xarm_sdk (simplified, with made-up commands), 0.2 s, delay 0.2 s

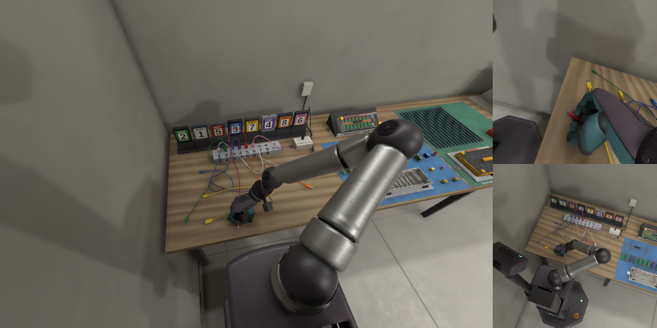R 302 102 8, -34 6 -94, 17 99 0, 3, tips 17 34 107, 18 60 107, 6 43 74, -10 40 67, -22 39 60. Base. Camera 15 138 762, 60 -12 -79, -19 -98 0
arm.set_servo_cartesian([302.0, 101.7, 7.7, 180.0, -20.2, 170.4])
arm.set_gripper_position(29)
arm.move_thumb(17.3, 33.5, 106.7)
arm.move_index(18.1, 60.2, 107.2)
arm.move_middle(6.3, 43.4, 74.3)
arm.move_ring(-9.8, 40.1, 66.5)
arm.move_little(-21.7, 39.2, 59.9)
base.move(0.0, 0.0, 0.0)

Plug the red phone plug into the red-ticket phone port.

arm.set_servo_cartesian([303.9, 112.7, 3.3, 180.1, -20.2, 170.3])
arm.set_gripper_position(36)
arm.move_thumb(17.3, 33.6, 106.8)
arm.move_index(17.7, 61.2, 108.1)
arm.move_middle(6.2, 43.4, 74.4)
arm.move_ring(-9.8, 40.1, 66.6)
arm.move_little(-21.5, 39.2, 60.0)
base.move(-0.1, -0.1, 0.0)
